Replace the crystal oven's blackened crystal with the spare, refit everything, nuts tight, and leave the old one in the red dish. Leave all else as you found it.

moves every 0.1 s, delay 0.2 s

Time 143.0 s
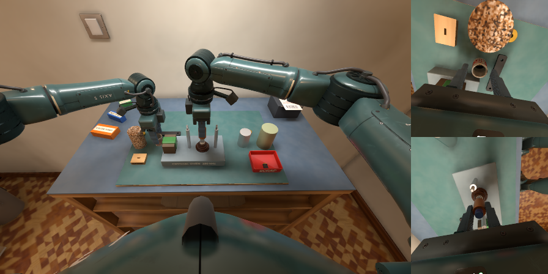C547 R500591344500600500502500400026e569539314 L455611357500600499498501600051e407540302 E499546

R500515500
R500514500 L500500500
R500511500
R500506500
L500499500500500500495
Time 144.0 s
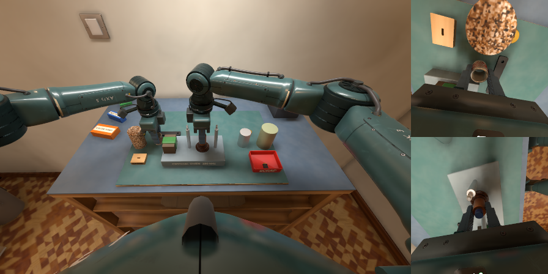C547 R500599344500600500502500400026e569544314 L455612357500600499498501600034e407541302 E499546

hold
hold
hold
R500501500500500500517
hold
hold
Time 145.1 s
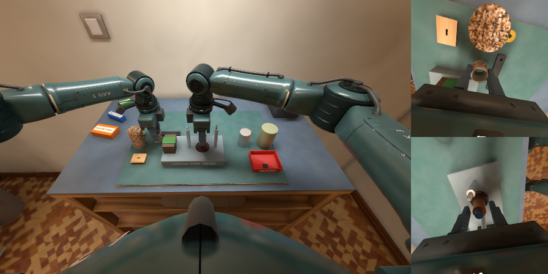C547 R500598343500600500502500400043e569543314 L455608357500600499498501600034e407539302 E499546

R510457503 L510455502
R525466507e518480497 L523458504
R539480511499500500516 L537467506
R548492514 L545478507
R551499516 L550485507
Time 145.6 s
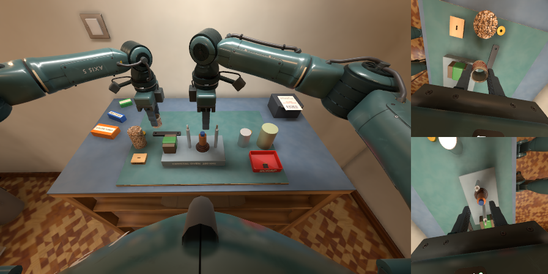C547 R505579345500600501502501400043e573534313 L460587358501600499498501600034e409530303 E499546

R551502515 L551487506
R548509514 L549489497
R544521513e527509489 L545492483
R533532509e521510490 L536495472
R518540505e511517494 L525498468
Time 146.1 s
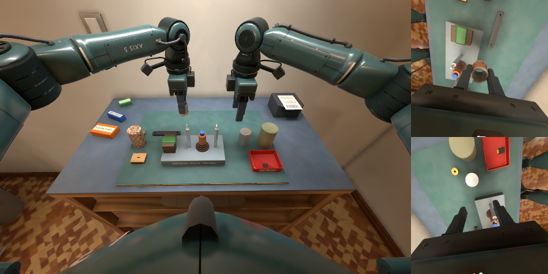C547 R531578353500600500502500400059e590534308 L485578360500600499498501600034e430526310 E499546

R506537502e504518497 L515506471
R501527501e502512498 L510516479
R500516501501500500500 L506522487e497508500
R500508500 L503520494
R500503500 L500515499
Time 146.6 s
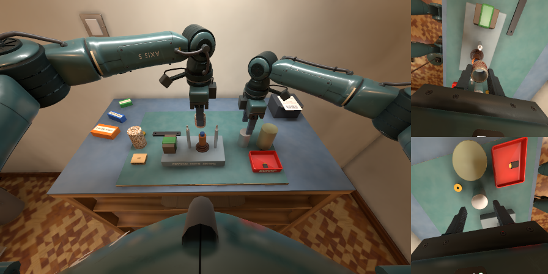C547 R540596355500600500502500400059e596542305 L499580346501600500498500600034e433526310 E499546

L500509500
L500503501
L500501500
hold
hold
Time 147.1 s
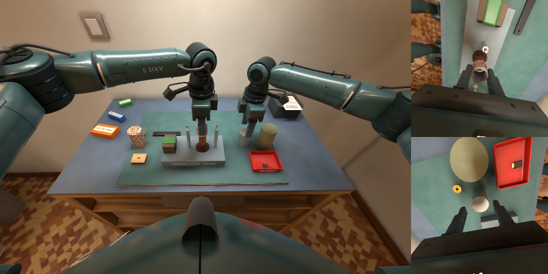C547 R540599356500600500502500400059e596543305 L499587344501600499498501600034e433529311 E499546

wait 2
R500511499 L499501500
R500521498 L499503500
R500523499 L500506500
R500518500500500500478 L500509500
R500510500 L500514500
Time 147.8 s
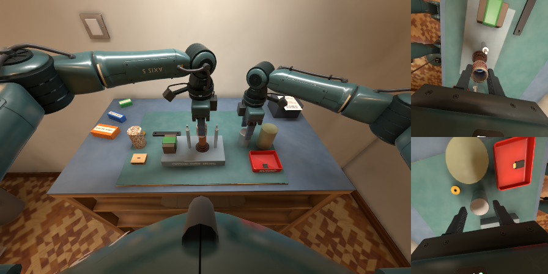C547 R540603355500600500502500400059e596545305 L499588344501600499498501600034e432529311 E499546

L500519500
L500521500
L500520500
L500516500
R500499500500500500493 L500511500
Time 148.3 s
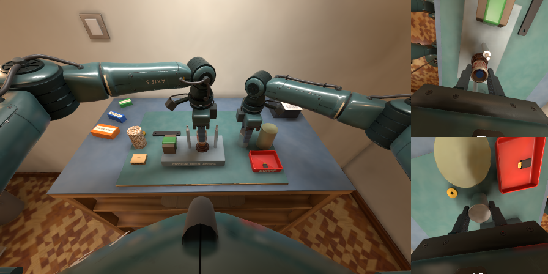C547 R540608355500600500502500400042e596547304 L499596344500600499498501600034e433533311 E499546

R500496500500500500504 L500505500
R500491500 L500502500
R500487500
R500486500
R500491500 L500502500500500499500
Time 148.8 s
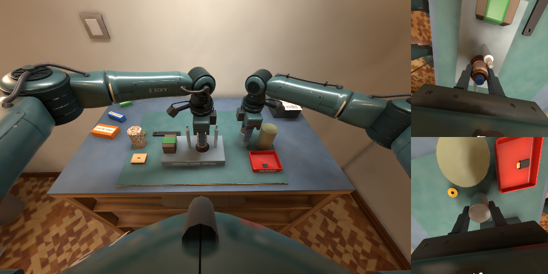C547 R540606355500600500502500400042e596547305 L499601345500600499498501600034e433536311 E499546

hold
hold
L500502500500500500517
hold
hold
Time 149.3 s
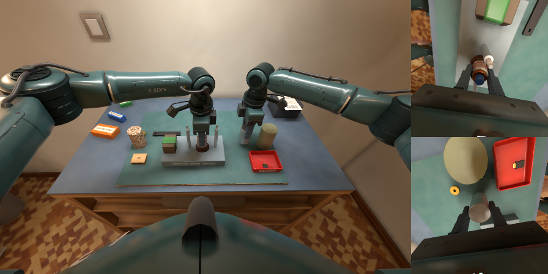C547 R540602355500600500502500400042e597545305 L499601345501600499498501600034e433536311 E499546

hold
L500498500
L500489500
L500478500
R500500500 L500464500
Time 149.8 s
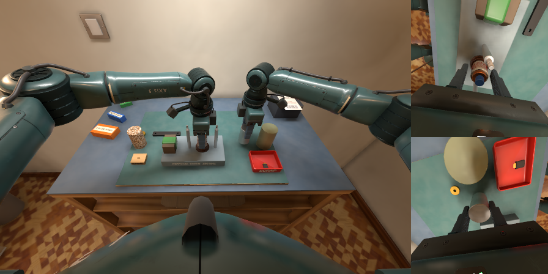C547 R540603355500600500502500400042e597545305 L499601344501600499498501600051e433536311 E499546

R499498500 L497457500
R494491502 L487458502
R488481503 L474466504500500500516
R477472506 L460480507
R467466508 L451493509
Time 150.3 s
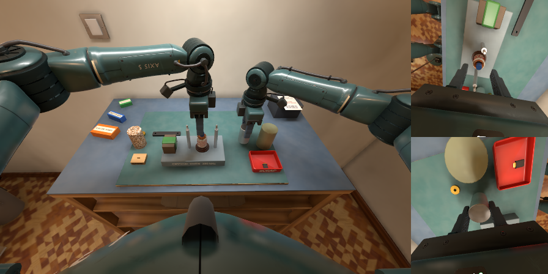C547 R539601355500600500502500400042e595545305 L497583345501600500498500600051e430527310 E499546

R462464509 L448500509
R462463509 L449501509
R461463508e461477510 L449501508
R461466504 L449500508
R462473489 L448500509
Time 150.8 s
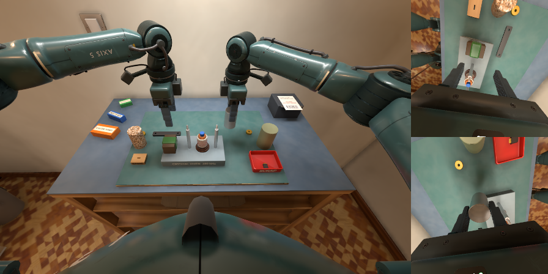C547 R523583359500600500502500400042e581537312 L472578349501600500498500600067e412526304 E499546

R465482474 L449502509
R472491467 L452510508
R480499468 L457519507e483506488
R486511475 L470530505
R491521483 L483536504
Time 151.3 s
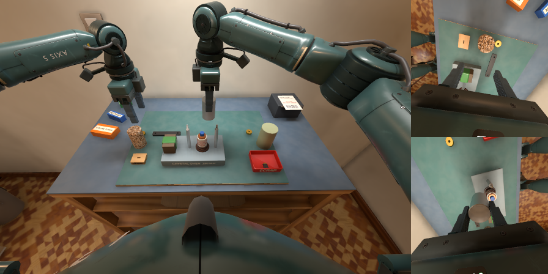C547 R504571352500600501502501400042e568529314 L445579354502600500498500600067e397528295 E499546

R496523492 L493532502
R499519498 L499521501
R500512499 L501511499
R500505500 L500505500
L500502500
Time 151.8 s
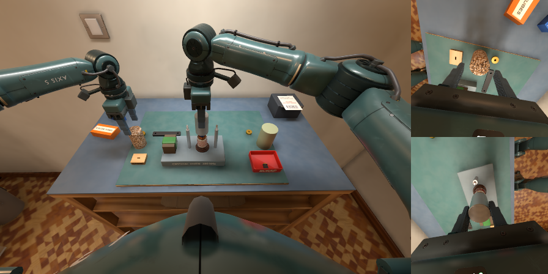C547 R500580344500600500502500400042e568535314 L435595355501600500498500600067e394534293 E499546

R501501501
hold
R500500500
hold
hold
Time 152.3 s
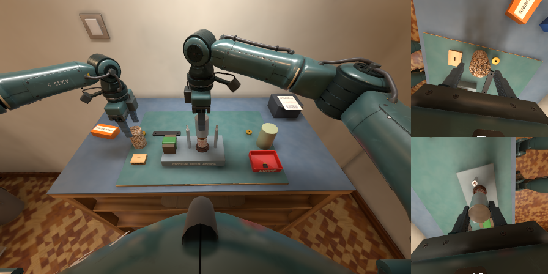C547 R500581344500600500502500400042e568536314 L435596355501600500498500600067e394535293 E499546

R500501500 L500506501
R501502499 L500513501
R501505499 L500518500
R500508500 L500518500
R500509500e501501500 L500515500
R500510500 L500511501500500500478
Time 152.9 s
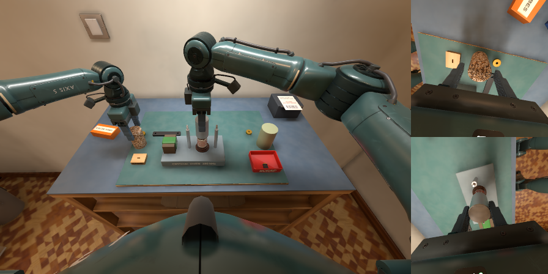C547 R500583343500600500502500400042e569536314 L435602355501600500498500600067e394537293 E499546

R500514500
R500520500 L500502500
R500521500
R500518500
R500514500
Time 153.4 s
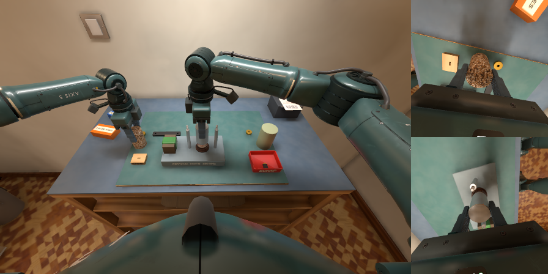C547 R500591343500600500502500400042e569539314 L435606355501600500498500600051e395539294 E499546

R500510500 L500499499500500500493
L500496500500500500504
L500492500
R500502500 L500488500
L500486500
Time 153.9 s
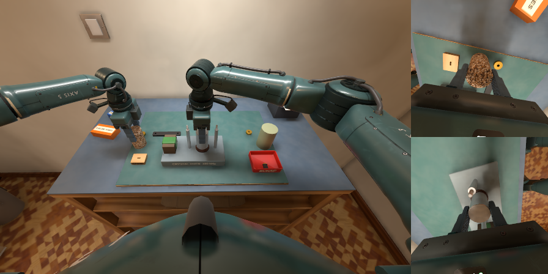C547 R500596344500600500502500400042e569543314 L435605355501600500498500600050e395539294 E499546

L500490501
hold
hold
R500502500500500500517
hold
hold
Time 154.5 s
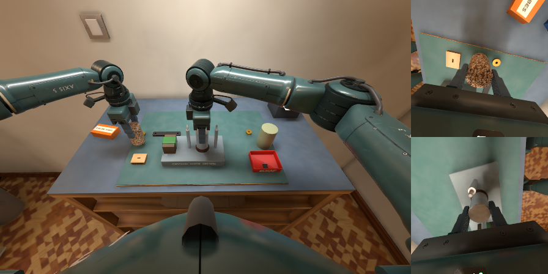C547 R500596344500600500502500400042e569543314 L435600355501600500498500600050e394537293 E499546

hold
L500498500
L500490500
R501498500 L502479500
R501488500 L511469501
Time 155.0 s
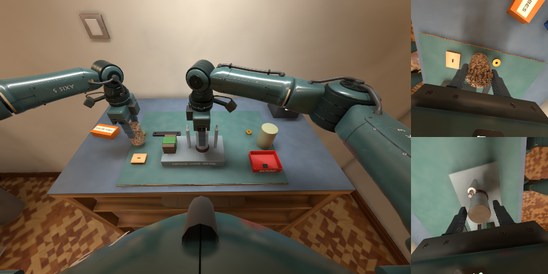C547 R500597344500600500502500400059e569543314 L435600355501600500498500600050e395537293 E499546

R500476500 L523464503
R502464500 L535469505
R508457501 L543477505
R525466505e519481497 L547481506
R542482508500500500516e532487494 L548481506
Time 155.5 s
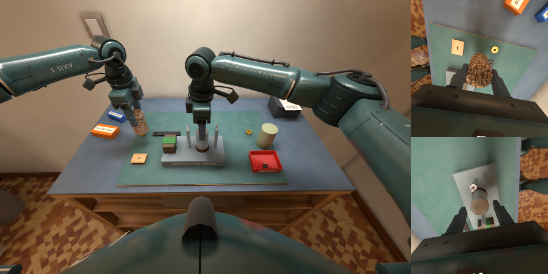C547 R500588344500600500502500400059e569539314 L444585357501600500498500600050e399531297 E499546

R551493510 L549481507e537487517
R553498510 L548482507
R553500510 L547482506
R553501510 L547483504
R553500510 L547484495
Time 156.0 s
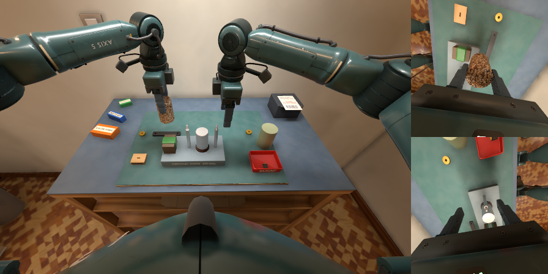C547 R521577348500600501502501400075e586533310 L470575360501600499498501600050e418525306 E499546

R554501509 L544487484
R552505509 L534493474
R548512509 L524499468
R537525507 L517506470
R525534505e512509491 L512511476
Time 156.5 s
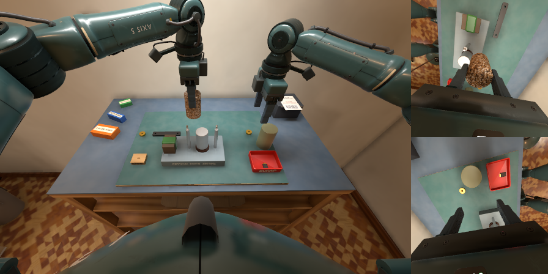C547 R550578353500600500502500400075e603535301 L494568355501600500498500600050e434520310 E499546

R512530503e505507496 L507515486
R503519501e501506499 L502514495
R500511500e500507499 L500509499
R500506500e499503501 L499506500
R500503500
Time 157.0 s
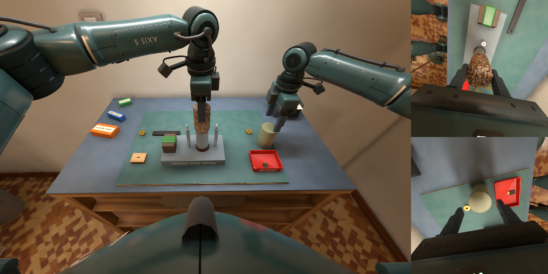C547 R562591355500600500502500400075e609540296 L500572344501600500498500600050e433522310 E499546

L500501500
L500499500
hold
hold
R500507500 L500501501
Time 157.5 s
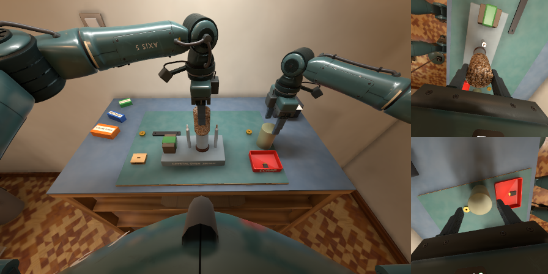C547 R562593355500600500502500400075e609541296 L500574344501600500498501600050e433523310 E499546

R499514499 L500502501
R500518499 L501506501
R500518499 L501510501
R500515500 L500516500
R500511500500500500478 L500521499
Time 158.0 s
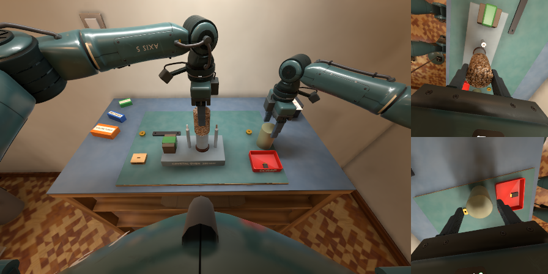C547 R562598355500600500502500400075e609543296 L500575345501600499498501600050e433523310 E499546

L500526500
R500502500 L500528501
L500527500
L500523500
L500516500
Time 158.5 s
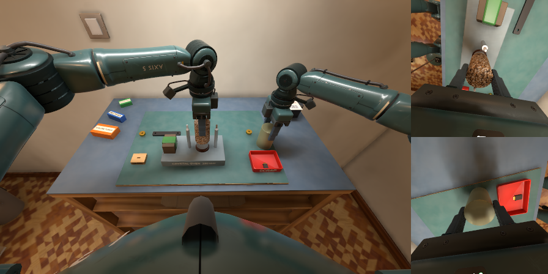C547 R562603355500600500502500400059e609545296 L500587345501600499498501600050e433529311 E499546

R500500500500500500493 L500511500
R500496500500500500504
R500492500 L500502500
R500487501
R500486501
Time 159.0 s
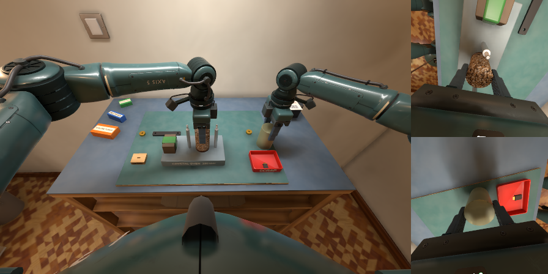C547 R562602355500600500502500400059e609545296 L500595345501600500498500600050e433533311 E499546

R500490500
hold
hold
hold
R500489501 L500502500500500500516
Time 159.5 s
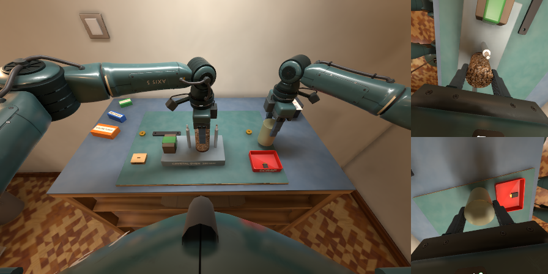C547 R562597355500600500502500400059e609543296 L500595345501600500498500600050e433533311 E499546

R500476500
R500463500
R499454500e499479503 L500498500
R498448500e496476503 L500488499
R496448499e493477505 L499477500
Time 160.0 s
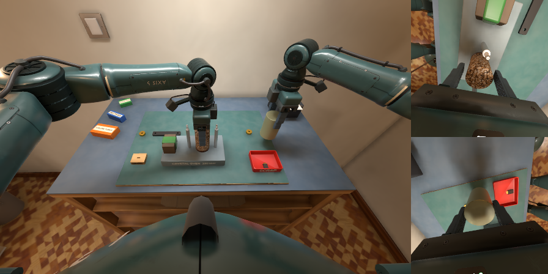C547 R562586355500600500502500400059e609540296 L500596345501600499498501600066e433533311 E499546

R487453497e489481507 L496464503
R474459496e484476509 L490457507
R461474493e479476511 L475468516
R452487491e475483513 L461485524499500500472
R448496491 L453496529
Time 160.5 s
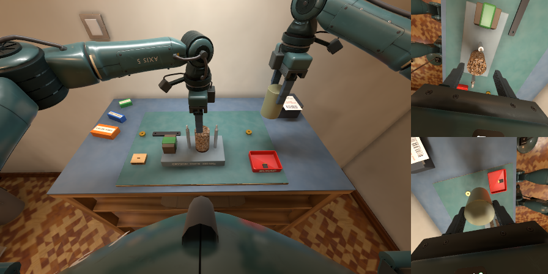C547 R554561354500600500502500400059e604528300 L496580347501600500498500600066e431527310 E499546

R448499492 L453499530
R448500491 L454502529
R448500490 L455506528
R448500491 L460519525
R450500492e464495509 L468533520
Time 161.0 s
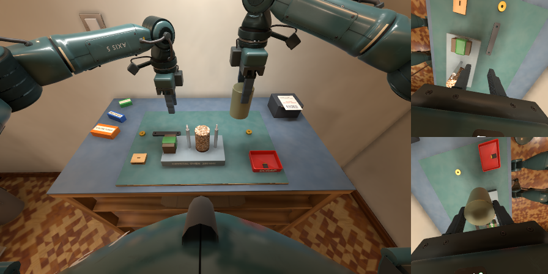C547 R526559348500600500502500400059e589522307 L472578362502600499498501600038e421526308 E499546

R457502492e467495507 L481545512
R465505493e472498505 L492551506
R474514495 L499553501
R483522497 L501548500
R492522499 L501536500501500500500
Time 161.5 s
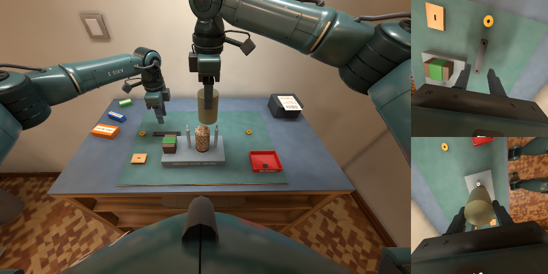C547 R503561344500600500502500400059e571521312 L460600369501600498498502600038e419536308 E499546

R497517500 L501524500
R500511499 L501513500
R501505500 L500506500
L500502500
R500500500
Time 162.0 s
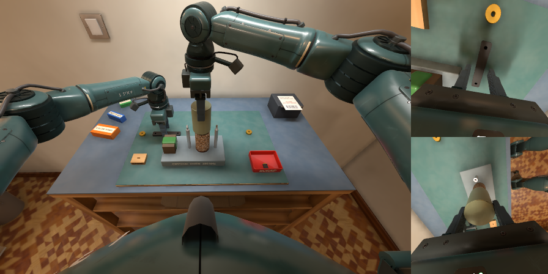C547 R500570344500600500502500400059e568526313 L460614369501600499498501600038e420544308 E499546

hold
R500500500
R500500500
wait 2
R500501499 L500504501
R500502499 L499507502
R501505500 L500509501
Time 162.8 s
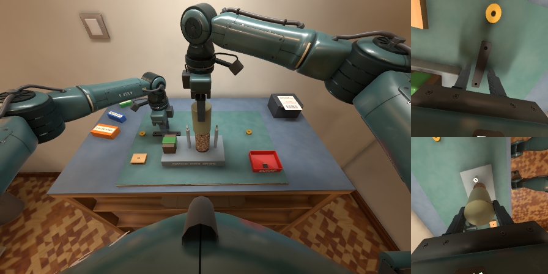C547 R500571344500600500502500400059e568526313 L460615369501600499498501600038e420545308 E499546

R501508500 L500507500500500500462
R500512500
R500516500 L500501500
R500522500
R500526500
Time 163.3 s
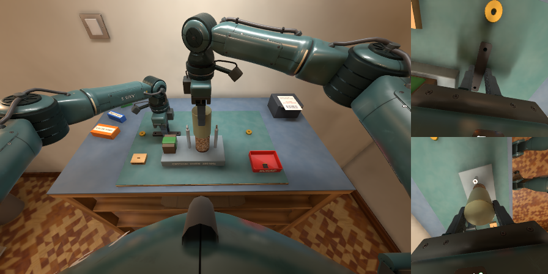C547 R500575344500600500502500400059e568528314 L460618370501600499498501600022e421546308 E499546

R500527500e500510501
R500526500
R500522500 L500496500
R500518500 L500492500
R500513500 L500487500
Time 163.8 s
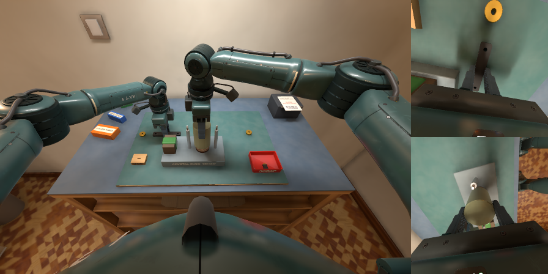C547 R500590343500600500502500400059e569535314 L460619370501600499498501600021e422547308 E499546

R500509499 L500486499
R500504500 L500490500
hold
hold
hold
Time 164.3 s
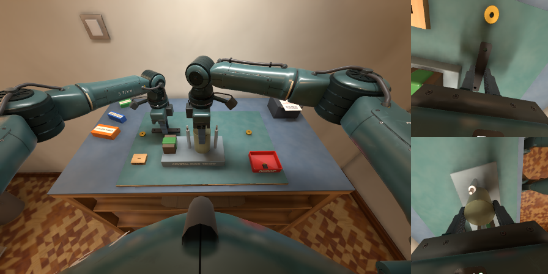C547 R500595344500600500502500400059e569538314 L460613370501600499498501600021e420544308 E499546

R500502500500500500516
hold
hold
hold
hold
hold
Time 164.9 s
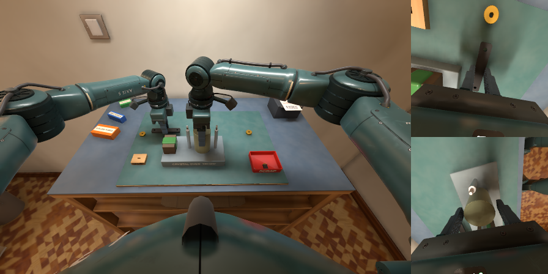C547 R500595343500600500502500400075e569538314 L460613370501600499498501600021e421544308 E499546

R500494500
R500483500
R503471501500498500500
R507461504500494500500
R518464510500485500500 L502495499
R533479518500474500500e520488496 L507485498
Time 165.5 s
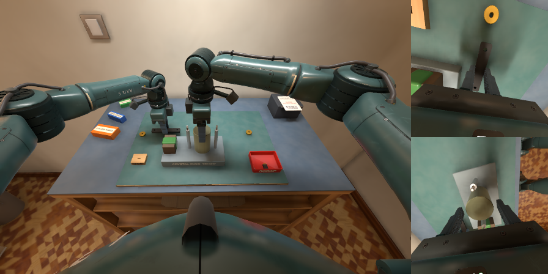C547 R500588344500600500503500400075e570535314 L460613370501600499498501600021e421544308 E499546

R545493523500468500460 L515474497
R548498525500466500500 L525466494
R547499525500465500500 L531461492
R547500525500465499500 L533458492
R547502526501465499500 L533458492
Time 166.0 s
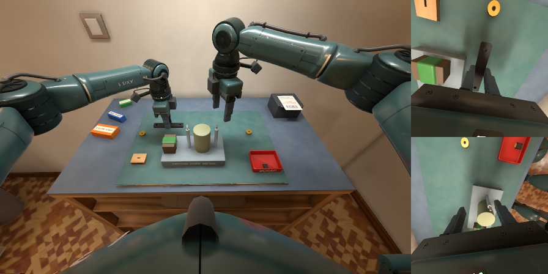C547 R518577353500600500547500412060e580530311 L466603368501600500498501600021e422539308 E499546

R547504526501465500500e516499494 L533458492
R543513523500466500500 L533461488e519478502
R536526519500466500500 L534465482e518476501
R525539513501465500500 L532474474e510481499
R513549507501465500500 L527487466e502491499
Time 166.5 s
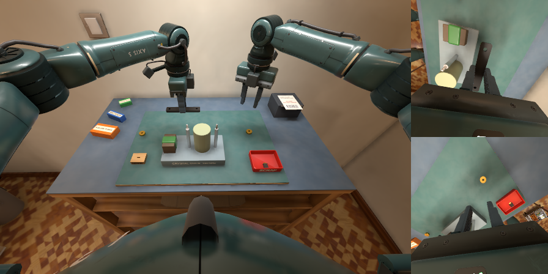C547 R543579367500600499590500457035e589531308 L484580363501600499498501600021e431527310 E499546

R504550503501466499500 L522497465
R500548500501468499500 L516505469
R500540500500476500500 L511512478
R500528500500489500500 L505516489
R499516500 L502514497
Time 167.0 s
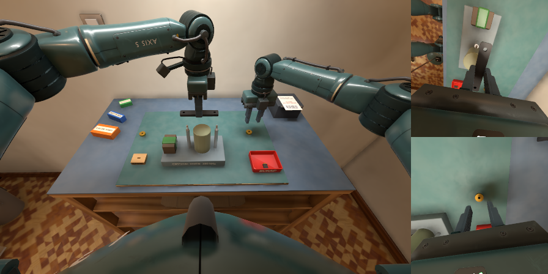C547 R550604370500600500598500519035e591543308 L498574347501600500498500600021e433523310 E499546

R500508500 L500509500
R500503500 L500504500
hold
hold
R500500500
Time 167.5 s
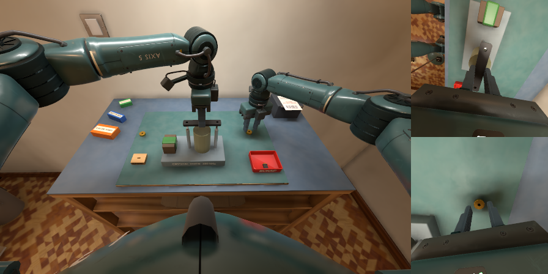C547 R550613370500600500596500528035e590547308 L500580344501600499498501600021e433525310 E499546

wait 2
L500501501
L500502501
L500504501
L500505500
L500506500
L499506500
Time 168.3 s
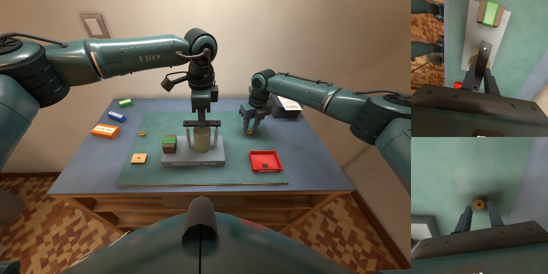C547 R550613370500600500596500528035e590547308 L499581345501600499498501600021e433526310 E499546

hold
L500501500
hold
hold
R499506500 L500504500
R499511500 L500508500
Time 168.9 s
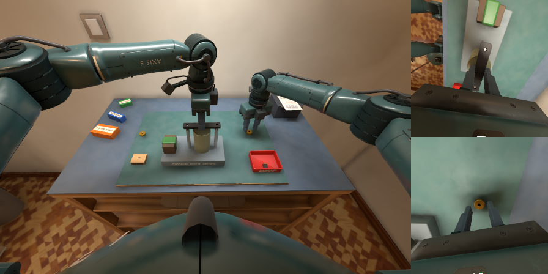C547 R550613370500600500596500528035e590547308 L499583345501600499498501600021e433527310 E499546

R499512500 L500510500
R500508501 L500508500
R500504500
R500502500 L500503500
hold
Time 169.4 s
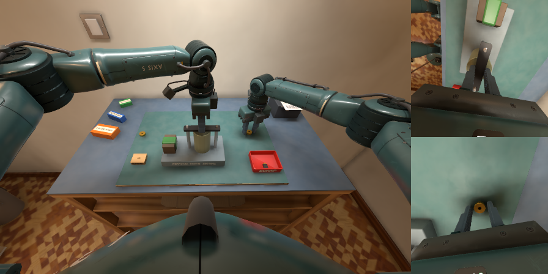C547 R549617371500600500596500528035e589549308 L499586345501600499498501600021e433528311 E499546

R500500500500500500465
R500500500
hold
hold
hold
